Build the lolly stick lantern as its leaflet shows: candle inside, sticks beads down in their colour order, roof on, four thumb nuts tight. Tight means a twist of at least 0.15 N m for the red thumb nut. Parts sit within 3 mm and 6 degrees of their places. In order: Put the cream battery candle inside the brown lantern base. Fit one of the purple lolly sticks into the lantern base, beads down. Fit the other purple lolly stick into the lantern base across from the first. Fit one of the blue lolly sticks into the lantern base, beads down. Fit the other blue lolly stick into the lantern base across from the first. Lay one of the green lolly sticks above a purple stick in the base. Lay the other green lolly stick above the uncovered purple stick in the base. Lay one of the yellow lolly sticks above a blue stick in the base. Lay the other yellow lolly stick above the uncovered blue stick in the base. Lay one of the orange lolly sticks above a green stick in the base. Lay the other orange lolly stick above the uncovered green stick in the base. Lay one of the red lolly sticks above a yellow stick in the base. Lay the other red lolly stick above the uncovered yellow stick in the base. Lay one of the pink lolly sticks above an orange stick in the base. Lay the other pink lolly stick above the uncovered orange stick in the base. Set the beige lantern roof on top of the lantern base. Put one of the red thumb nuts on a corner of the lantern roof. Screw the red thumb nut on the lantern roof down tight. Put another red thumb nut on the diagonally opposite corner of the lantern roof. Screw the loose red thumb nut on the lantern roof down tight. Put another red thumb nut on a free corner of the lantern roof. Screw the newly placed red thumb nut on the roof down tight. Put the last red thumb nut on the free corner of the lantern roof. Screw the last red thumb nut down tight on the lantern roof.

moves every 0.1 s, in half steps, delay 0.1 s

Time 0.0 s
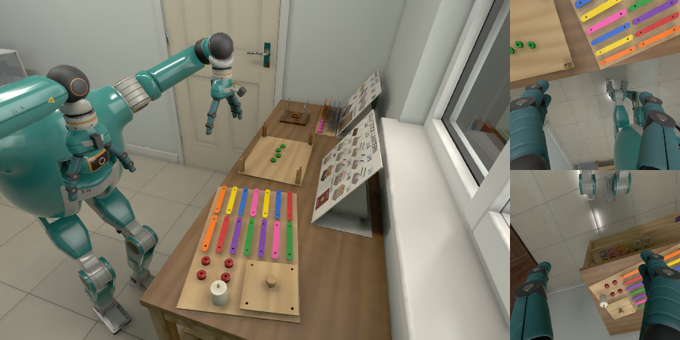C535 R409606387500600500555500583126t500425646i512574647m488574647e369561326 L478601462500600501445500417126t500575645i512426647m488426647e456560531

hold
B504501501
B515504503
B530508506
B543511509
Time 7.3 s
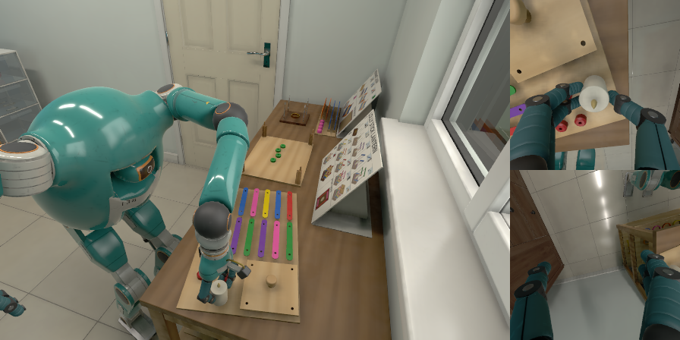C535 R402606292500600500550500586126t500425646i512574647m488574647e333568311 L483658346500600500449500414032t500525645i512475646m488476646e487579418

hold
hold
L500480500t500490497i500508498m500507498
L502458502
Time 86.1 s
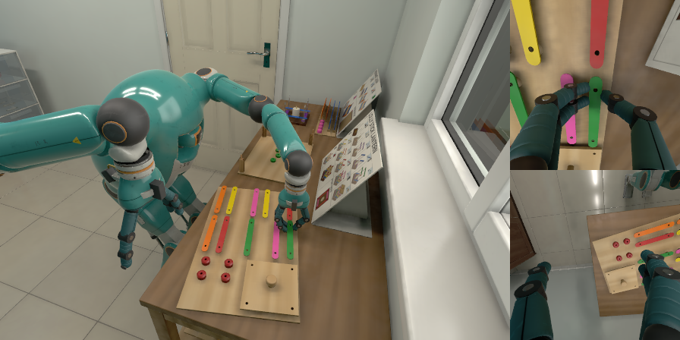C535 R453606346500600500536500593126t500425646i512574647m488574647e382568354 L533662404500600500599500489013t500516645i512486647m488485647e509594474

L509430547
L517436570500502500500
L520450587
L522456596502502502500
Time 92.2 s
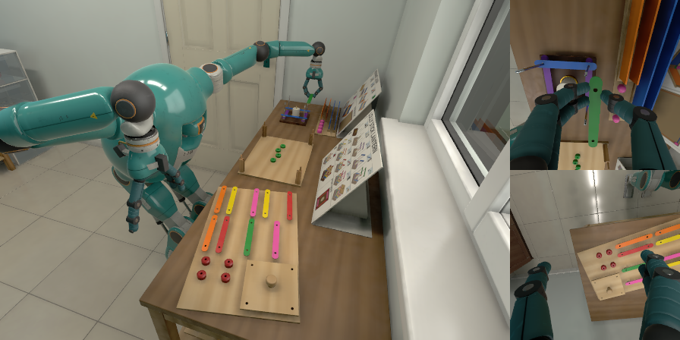C535 R449606367500600500538500592126t500425646i512574647m488574647e378568376 L582633625500600500595500469013t500516645i512486647m488485647e509576613

L485510524
L491508515
L497506506
L500508500
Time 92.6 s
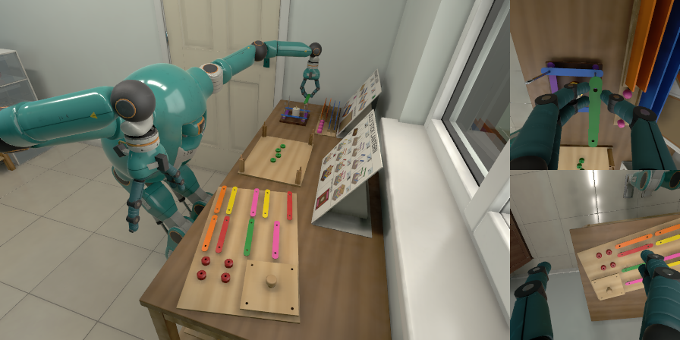C535 R449606367500600500538500592126t500425646i512574647m488574647e378568376 L580635629500600500595500468013t500516645i512486647m488485647e507576615

L500512500
L500518500
L500528500
L500550500
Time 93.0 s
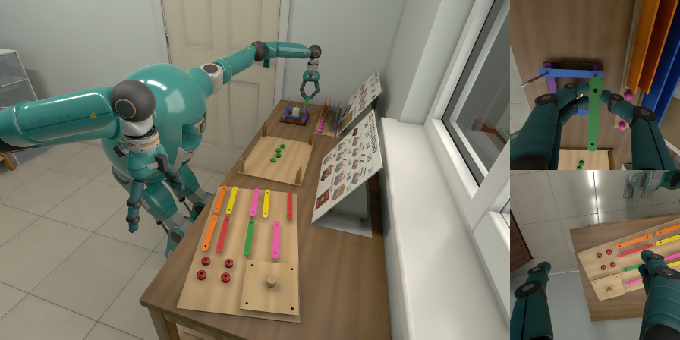C535 R449606367500600500538500592126t500425646i512574647m488574647e378568376 L580638629500600500595500468013t500516645i512486647m488486647e507576615

L500566500
L500566500i500508498
L500556502t500498499i500504499
L500534500t500504502i500497501m500497501
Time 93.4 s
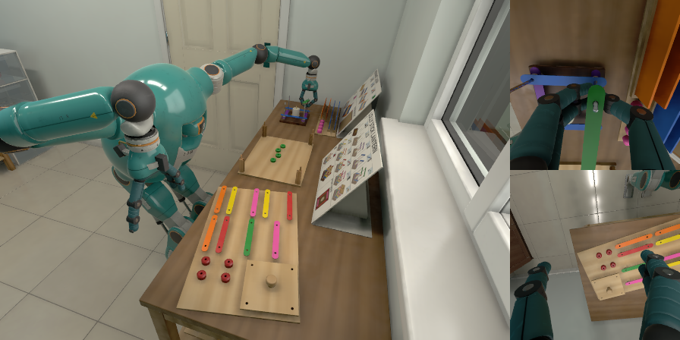C535 R449606367500600500538500592126t500425646i512574647m488574647e378568376 L580650629500600500595500468000t500508643i512490645m488492645e508579615

L500514500t500507502i500493501m500495501
L500504500t500507502i500492502m500494501
L500502500t500508501i500492501m500491501
Lt500506501
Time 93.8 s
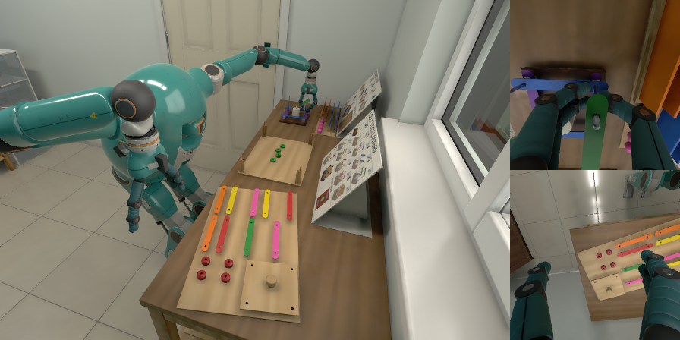C535 R449606367500600500538500592126t500425646i512574647m488574647e378568376 L580655629500600500595500468011t500514644i512485646m488488645e508581615

Lt500505501m500494501
hold
Li500499500
Lt500504500i500496500m500496500
Lt500504500
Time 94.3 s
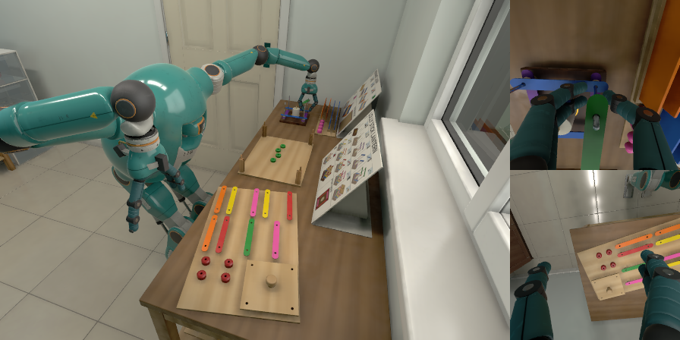C535 R449606367500600500538500592126t500425646i512574647m488574647e378568376 L580655629500600500595500468022t500520645i512481647m488481646e508581615

hold
L500498500
hold
hold
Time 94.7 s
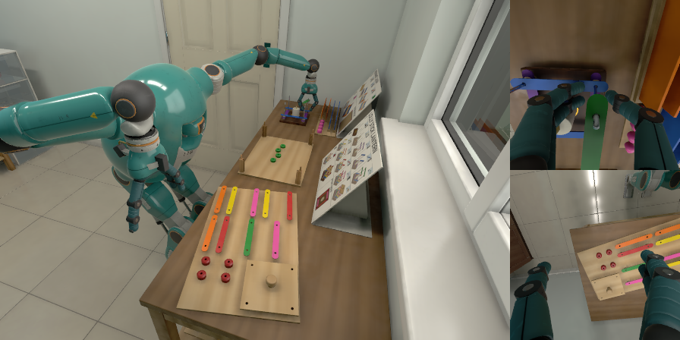C535 R449606367500600500538500592126t500425646i512574647m488574647e378568376 L580655629500600500595500468029t500524646i512477647m488478646e508581615

hold
L500488500
L500472500
L500456498
L498448498
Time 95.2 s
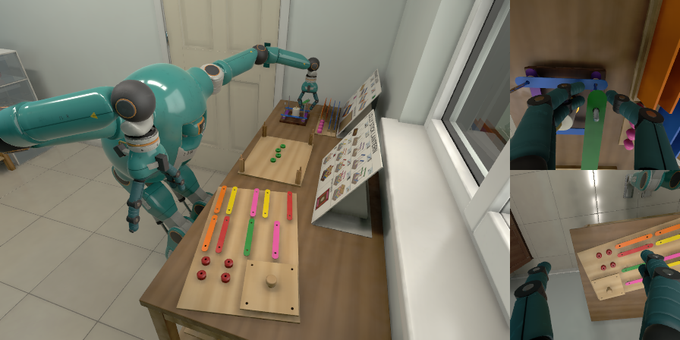C535 R449606367500600500538500592126t500425646i512574647m488574647e378568376 L580652629500600500595500468029t500524646i512477647m488477646e508580615

L498446500
L500448500
L500454498
L500466498
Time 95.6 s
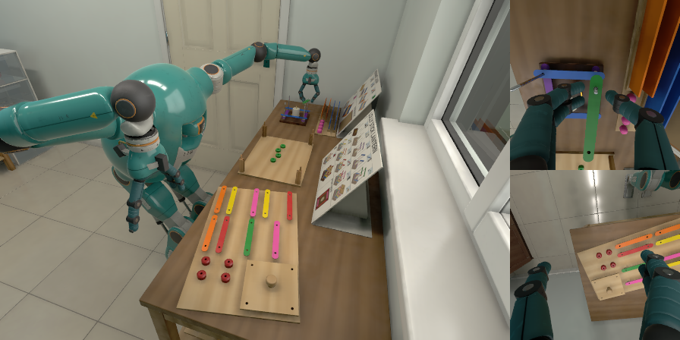C535 R449606367500600500538500592126t500425646i512574647m488574647e378568376 L580641629500600500595500468029t500524646i512477647m488477646e506577615

L500482502
hold
hold
hold
